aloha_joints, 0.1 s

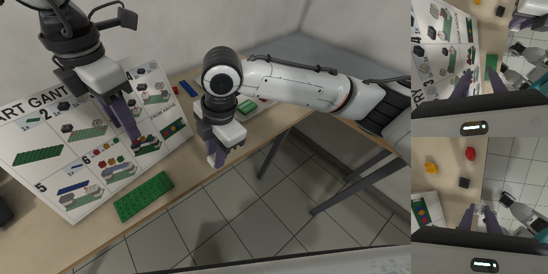R joints 76 24 -77 108 80 -101 145, 393 -60 879, -1 -1 -100, -89 -46 1, 30. L joints 125 36 -114 108 -65 79 19, 420 144 998, 2 -2 -100, -72 -70 0, 48. Torso joints 329. Base. Head -6 52. Camera 145 -7 1291, 62 -6 -78, -10 -100 0
[2.185, 0.632, -1.983, 1.892, -1.126, 1.377, 0.323, 0.38, 1.327, 0.413, -1.349, 1.884, 1.401, -1.762, 2.528, 0.24, 0.329, 0.000, 0.000, 0.000, -0.100, 0.901]

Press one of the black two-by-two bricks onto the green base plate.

[2.249, 0.719, -1.999, 1.830, -1.091, 1.462, 0.234, 0.38, 1.324, 0.254, -1.377, 1.796, 1.367, -1.747, 2.561, 0.12, 0.329, 0.000, 0.000, 0.000, -0.101, 0.900]
